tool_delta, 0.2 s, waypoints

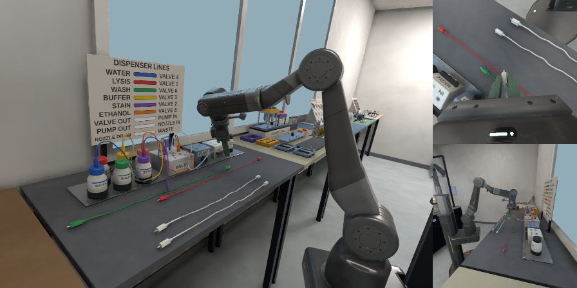R 70 291 899, 29 94 18, 0 19 -98, 14. Base. Camera 410, 3 28 96, 100 -9 0

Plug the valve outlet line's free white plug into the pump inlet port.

R488479481500485512486 B500500500
